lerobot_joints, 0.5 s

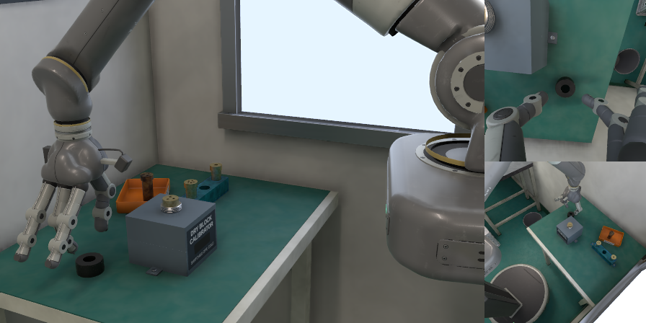R joints 12 50 5 86 -20 51 -100, 674 -95 930, -1 0 -100, 14 99 0, 63, tips 0 -44 176, 30 124 157, 0 42 178, -30 125 157. Torso joints 862. Camera 185 715 1377, 23 -91 -33, -97 -24 -2
{"j1.pos": 12.5, "j2.pos": 50.4, "j3.pos": 5.4, "j4.pos": 86.1, "j5.pos": -19.7, "j6.pos": 51.4, "j7.pos": -100.1, "grip.pos": 41, "thumb_x.pos": 0.0, "thumb_y.pos": -44.3, "thumb_z.pos": 176.2, "index_x.pos": 30.3, "index_y.pos": 124.5, "index_z.pos": 157.1, "middle_x.pos": 0.0, "middle_y.pos": 41.7, "middle_z.pos": 177.9, "ring_x.pos": -30.3, "ring_y.pos": 124.6, "ring_z.pos": 156.8, "t1.pos": 861.9}

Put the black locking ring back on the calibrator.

{"j1.pos": 12.5, "j2.pos": 51.4, "j3.pos": 5.4, "j4.pos": 86.2, "j5.pos": -19.4, "j6.pos": 49.8, "j7.pos": -99.5, "grip.pos": 41, "thumb_x.pos": 0.0, "thumb_y.pos": -43.3, "thumb_z.pos": 176.2, "index_x.pos": 30.3, "index_y.pos": 124.4, "index_z.pos": 157.8, "middle_x.pos": 0.0, "middle_y.pos": 41.9, "middle_z.pos": 177.9, "ring_x.pos": -30.3, "ring_y.pos": 124.2, "ring_z.pos": 157.2, "t1.pos": 861.8}
